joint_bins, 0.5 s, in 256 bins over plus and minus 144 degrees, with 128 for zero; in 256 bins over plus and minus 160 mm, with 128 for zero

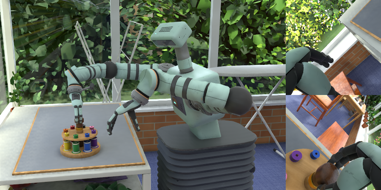R joints 105 38 -71 71 134 -74 -14, 593 35 153, 0 1 -100, 8 100 0, 35, tips 13 15 105, 20 62 105, 5 62 106. L joints -25 103 58 124 110 -82 66, 453 360 212, 0 0 -100, -100 0 0, 81, tips 13 10 103, 18 -89 104, 3 -90 105. Torso joints 142. Base. Camera 650 1472 634, -22 -94 -25, -97 23 0

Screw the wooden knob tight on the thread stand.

139 133 112 143 106 145 172 53 130 148 122 126 119 126 127 118 125 128 128 128 128 128 128 128 255 128 128 128 128 128 128 128 128 128 127 128 128 128
